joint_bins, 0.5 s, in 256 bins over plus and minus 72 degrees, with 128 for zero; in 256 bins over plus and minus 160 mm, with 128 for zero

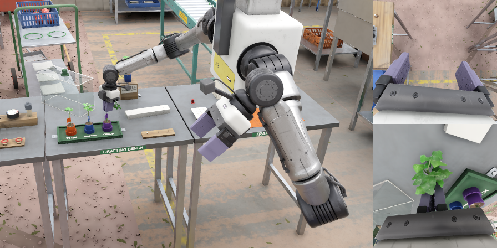R joints 16 58 -33 70 68 -62 -36, 438 -565 55, 11 6 -99, -55 84 -1, 5. L joints -11 56 63 140 -99 106 13, 301 481 527, 70 -1 -71, -9 -99 -7, 94. Torso joints 501. Camera 547 1211 1020, -23 -83 -51, -97 24 5

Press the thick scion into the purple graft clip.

140 133 113 150 112 103 106 16 128 128 128 128 128 128 128 255 128
